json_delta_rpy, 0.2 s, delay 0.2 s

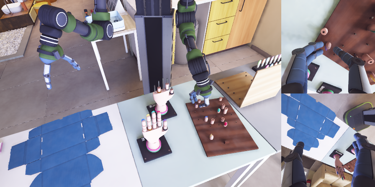R 565 -269 353, 0 0 -100, -94 35 0, 126, tips 0 -75 146, 12 74 147, -12 74 147. L 356 322 50, -8 -9 -99, 63 77 -12, 25, tips 0 22 145, 12 -20 147, -12 -20 147. Base. Camera 1031 237 792, -67 -24 -71, -24 97 -10

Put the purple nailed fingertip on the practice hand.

{"left": {"position": {"x": -0.1, "y": -0.1, "z": -2.6}, "rotation": {"roll": 0.0, "pitch": 0.0, "yaw": 0.1}, "grip": 0.09, "thumb": {"thumb_x": 0.0, "thumb_y": -2.5, "thumb_z": 0.0}, "index": {"index_x": 0.0, "index_y": 2.9, "index_z": 0.0}, "middle": {"middle_x": 0.0, "middle_y": 2.9, "middle_z": 0.0}}}
